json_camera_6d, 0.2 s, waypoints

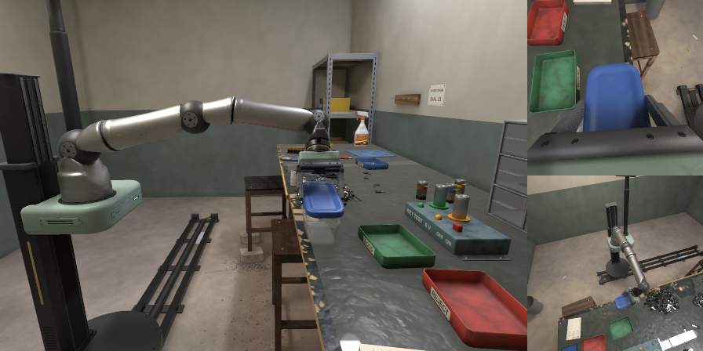R 155 53 794, 0 94 -35, -100 1 2, 97. Base. Camera 366, -1 -97 -25
{"arm": {"position": [0.155, 0.053, 0.794], "rotation": [-0.018, -0.352, -0.936, -1.000, 0.008, 0.016], "gripper": 0.097}, "base": [0.000, 0.000, 0.000]}

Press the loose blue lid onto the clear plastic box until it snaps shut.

{"arm": {"position": [0.155, 0.052, 0.794], "rotation": [-0.018, -0.353, -0.936, -1.000, 0.008, 0.016], "gripper": 0.087}, "base": [0.000, 0.000, 0.000]}
